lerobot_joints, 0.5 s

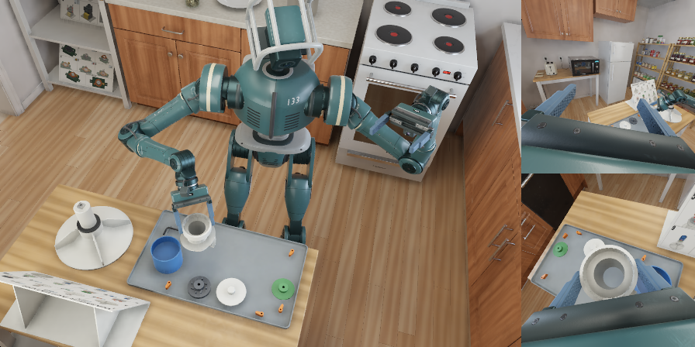R joints 42 55 -39 125 -125 77 29, 482 -199 223, 56 27 -78, 43 -90 0, 91. L joints 39 56 33 121 -80 82 -6, 376 329 578, 78 -62 -7, -62 -76 -17, 110. Torso joints 398. Base. Camera 1250 37 1394, -65 -4 -76, -11 99 4
{"right_j1.pos": 41.9, "right_j2.pos": 54.9, "right_j3.pos": -38.9, "right_j4.pos": 125.2, "right_j5.pos": -125.4, "right_j6.pos": 77.0, "right_j7.pos": 28.6, "right_grip.pos": 82, "left_j1.pos": 39.3, "left_j2.pos": 56.3, "left_j3.pos": 33.1, "left_j4.pos": 121.4, "left_j5.pos": -80.4, "left_j6.pos": 82.1, "left_j7.pos": -6.3, "left_grip.pos": 100, "t1.pos": 397.9, "forward.pos": 0.0, "left.pos": 0.0, "turn_left.pos": 0.0}

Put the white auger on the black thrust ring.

{"right_j1.pos": 41.9, "right_j2.pos": 70.6, "right_j3.pos": -27.4, "right_j4.pos": 119.8, "right_j5.pos": -117.1, "right_j6.pos": 79.1, "right_j7.pos": 33.6, "right_grip.pos": 75, "left_j1.pos": 39.3, "left_j2.pos": 56.3, "left_j3.pos": 33.1, "left_j4.pos": 121.4, "left_j5.pos": -80.4, "left_j6.pos": 82.1, "left_j7.pos": -6.3, "left_grip.pos": 100, "t1.pos": 397.9, "forward.pos": 0.0, "left.pos": 0.1, "turn_left.pos": 0.0}
